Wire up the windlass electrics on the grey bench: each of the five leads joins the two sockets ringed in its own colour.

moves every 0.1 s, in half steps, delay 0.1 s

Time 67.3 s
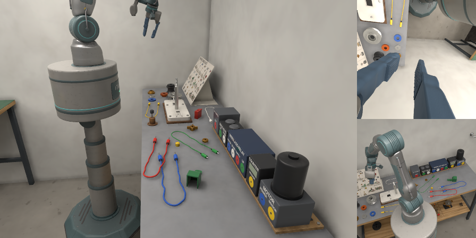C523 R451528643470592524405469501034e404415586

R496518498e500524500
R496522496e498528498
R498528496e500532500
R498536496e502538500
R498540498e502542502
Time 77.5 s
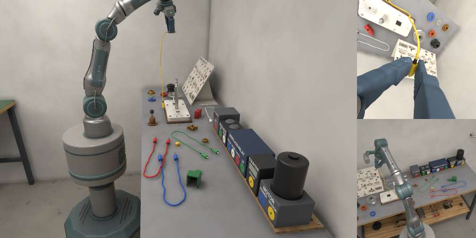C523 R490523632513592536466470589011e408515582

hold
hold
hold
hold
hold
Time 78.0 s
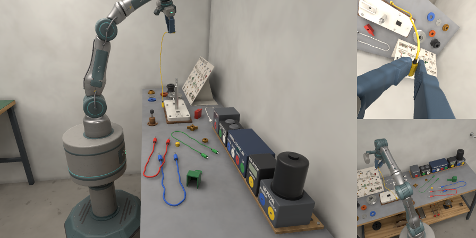C523 R490523632513592536466470589011e408515582

hold
hold
hold
hold
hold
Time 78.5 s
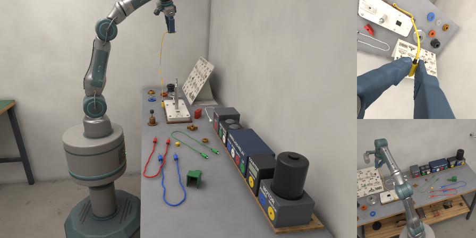C523 R490523632513592536466470589011e408515582

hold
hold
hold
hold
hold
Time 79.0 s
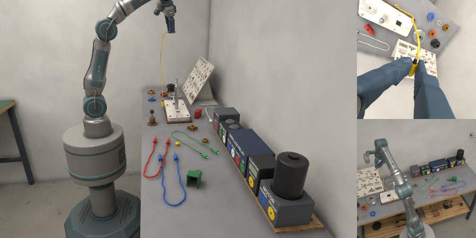C523 R490523632513592536466470589011e408515582

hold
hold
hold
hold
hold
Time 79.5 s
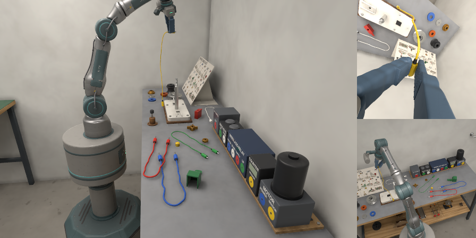C523 R490523632513592536466470589011e408515582

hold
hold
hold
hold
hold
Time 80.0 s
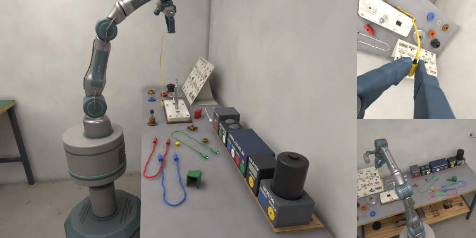C523 R490523632513592536466470589011e408515582

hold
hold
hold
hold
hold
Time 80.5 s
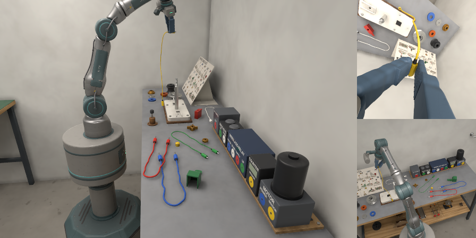C523 R490523632513592536466470589011e408515582

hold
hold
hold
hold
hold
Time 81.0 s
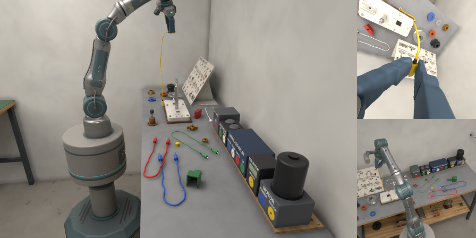C523 R490523632513592536466470589011e408515582

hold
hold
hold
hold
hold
